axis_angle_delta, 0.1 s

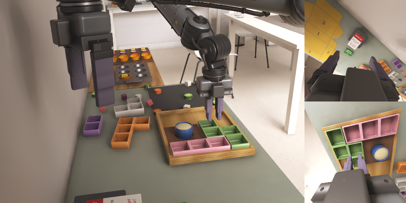R 8 -44 88, 0 0 -100, 96 -29 0, 19. L 394 187 337, 5 4 -100, 22 -98 -3, 94. Base. Camera 462 658 517, -32 -86 -41, -93 37 -7

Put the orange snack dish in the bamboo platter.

right position: 3.3 -3.5 1.0; rotation: -0.04 0.02 -1.00 1.5; gripper: 2.1
left position: 0.0 -0.1 0.0
base: 0.0 0.0 0.0
